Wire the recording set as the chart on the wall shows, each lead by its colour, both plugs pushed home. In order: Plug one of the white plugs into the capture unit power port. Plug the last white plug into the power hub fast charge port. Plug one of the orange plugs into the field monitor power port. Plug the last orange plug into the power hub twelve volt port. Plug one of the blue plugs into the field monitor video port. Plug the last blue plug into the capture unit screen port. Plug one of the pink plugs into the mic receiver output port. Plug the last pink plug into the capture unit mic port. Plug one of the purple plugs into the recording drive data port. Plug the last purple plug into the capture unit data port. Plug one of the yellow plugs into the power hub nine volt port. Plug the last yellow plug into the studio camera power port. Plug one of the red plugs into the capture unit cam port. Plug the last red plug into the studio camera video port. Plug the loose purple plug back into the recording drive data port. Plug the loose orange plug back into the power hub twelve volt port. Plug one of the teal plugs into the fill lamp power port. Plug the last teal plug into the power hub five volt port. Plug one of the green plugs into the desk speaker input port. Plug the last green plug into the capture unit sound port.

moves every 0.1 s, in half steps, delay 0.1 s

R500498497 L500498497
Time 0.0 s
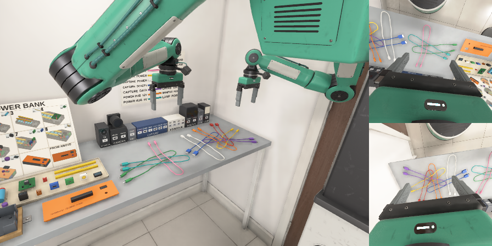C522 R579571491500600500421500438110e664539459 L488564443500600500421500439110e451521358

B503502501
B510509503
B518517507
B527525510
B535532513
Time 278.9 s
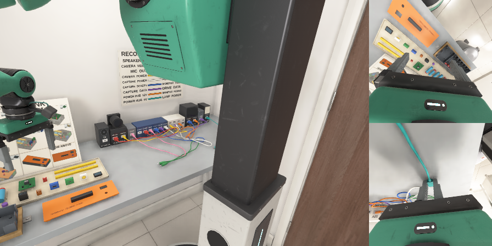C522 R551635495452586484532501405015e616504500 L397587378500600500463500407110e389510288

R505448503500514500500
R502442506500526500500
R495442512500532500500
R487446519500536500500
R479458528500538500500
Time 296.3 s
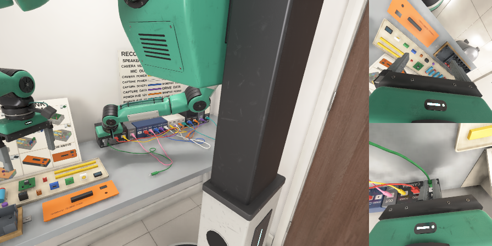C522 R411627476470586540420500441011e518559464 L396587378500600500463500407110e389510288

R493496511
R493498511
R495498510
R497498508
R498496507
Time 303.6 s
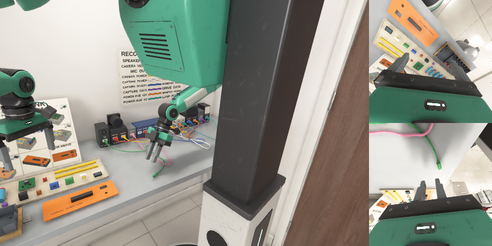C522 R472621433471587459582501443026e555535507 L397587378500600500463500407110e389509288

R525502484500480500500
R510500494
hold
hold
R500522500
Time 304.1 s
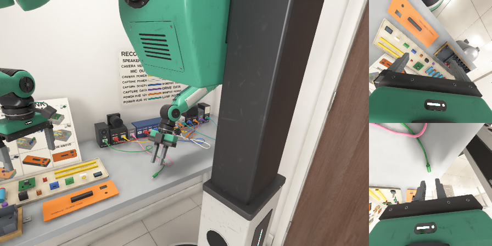C522 R478621429478587455590501457026e553533509 L397587378500600500463500407110e389509288

R499544498500502500500
R500552497500504500500e487520485
R502548499
R500538500500502500500
R502526499
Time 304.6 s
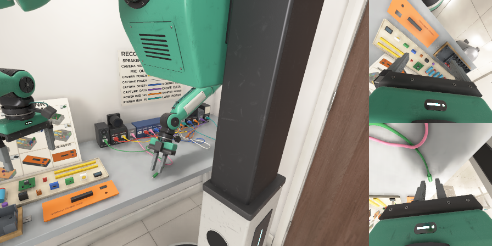C522 R477632429478587455589500455026e550537506 L397587378500600500463500407110e389510288

R503514500
hold
R503504500501500502475
hold
hold
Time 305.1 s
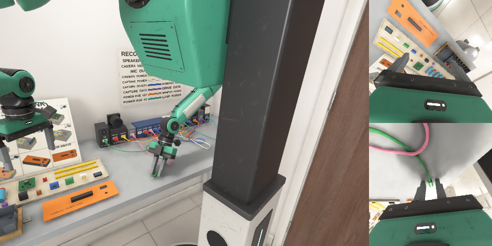C522 R477635429477586455589501455020e550538504 L397587378500600500463500407110e389510288

hold
hold
hold
R495486504
R488466505500504500500
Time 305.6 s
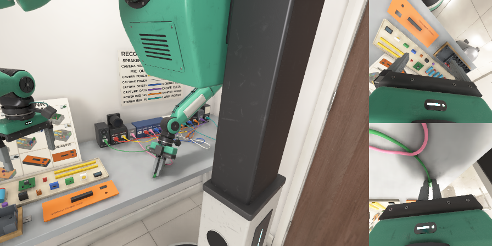C522 R477635429477586455589500455010e550538504 L397587378500600500463500407110e389510288

R481452508500514500500
R474450512500526500500
R467458517500534500500
R463468524500536500500
R460478527500536500500
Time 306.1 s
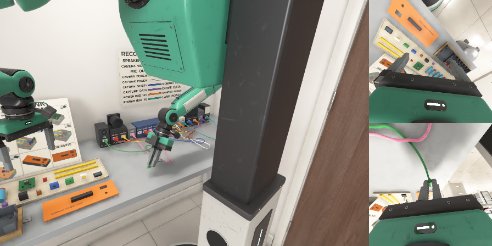C522 R471625432470587460580500440010e554538505 L397587378500600500463500407110e389510287

R455486530500538500500
R453490532501538502500
R455490533501538502500
R460488537500538500500
R464490541500538500500
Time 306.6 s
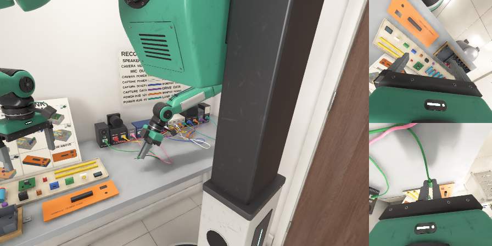C522 R458621441458587473554500416010e557543500 L396587378500600500463500407110e389510288

R471490546501538502500
R475488548501536502500
R482488550500536500500e505508490
R486488554500538500500e505506490
R490488556501538502500
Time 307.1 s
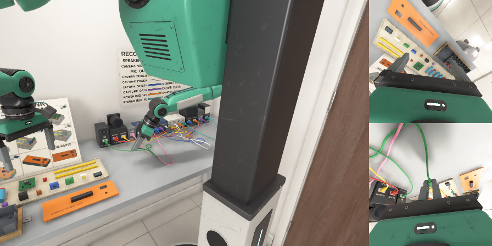C522 R450618453451587489521500402010e559547496 L397587378500600500463500407110e389510288

R493488556501538502500
R494488555500538500500
R496490556500538500500
R498490557503538500500
R501492557503536500500
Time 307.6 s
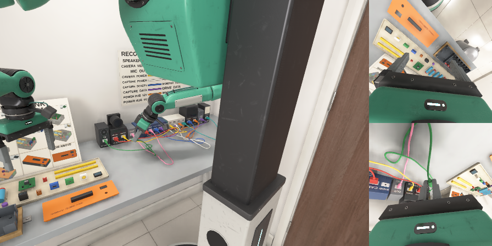C522 R447615469451587507484499401010e561549492 L397587378500600500463500407110e389509288

R504492557500536500500
R507494554500536500500
R508496556500538500500e496506493
R510496558501538502500e495506494
R512498558501538502500e494508492
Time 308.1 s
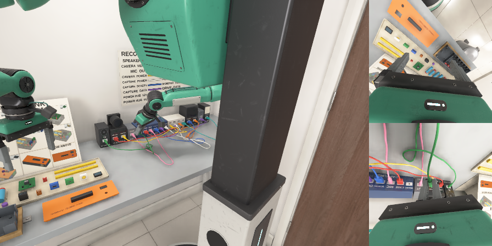C522 R447613485456587524451499413010e562552489 L397587378500600500463500407110e389509288

R514500556500538500500
R511508553500538500500
R510518549502536499500
R506536537502524499500
R501552523500514500500
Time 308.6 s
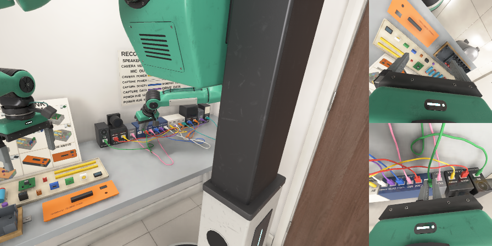C522 R450616500468587538423500436010e560555486 L397587378500600500463500407110e389510287

R499550511
R500536506
R501518502
hold
hold
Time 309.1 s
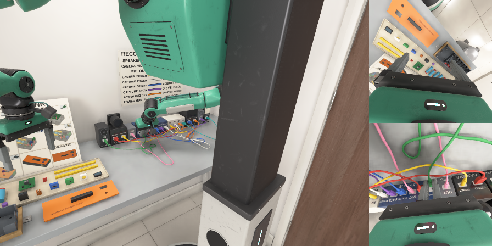C522 R449627504470587540419500441010e557557482 L396587378500600500463500407110e389510287

hold
R498498507
R495498512
R493498514
R493498511
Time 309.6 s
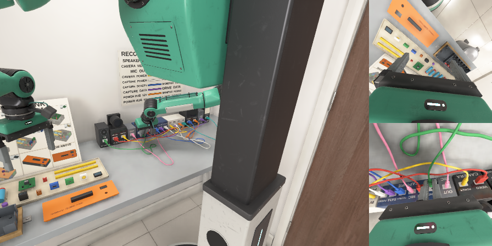C522 R448627505470587540420500441010e556557482 L396587378500600500463500407110e389510287

R495498510
R497498508e491494508
hold
hold
hold
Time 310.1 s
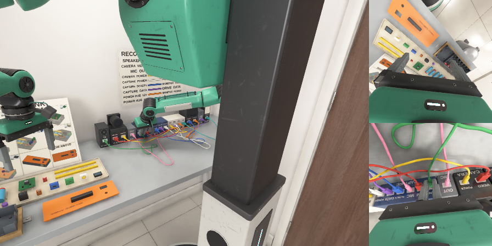C522 R447627507470587540420500441010e554556484 L397587378500600500463500407110e389509288

R496498511
R491498518
R490498519
R490498522
R491498518
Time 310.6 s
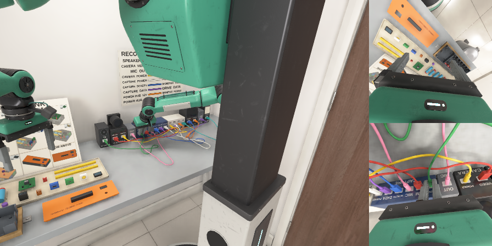C522 R445626509471587539420500441010e552556484 L397587378500600500463500407110e389510288

R493498516
hold
hold
R496498511
R500498506505500503515
R501498504504500502508
